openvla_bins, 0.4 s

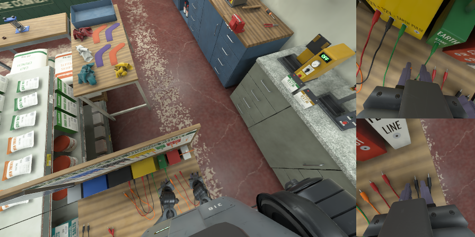R 118 442 916, -6 0 100, 98 -18 6, 26. L -98 466 865, -21 7 98, 81 -55 21, 26. Base. Camera 1061, 0 -36 -93

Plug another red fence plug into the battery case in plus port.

127 137 148 127 128 128 71 128 128 128 128 128 128 70 128 128 128
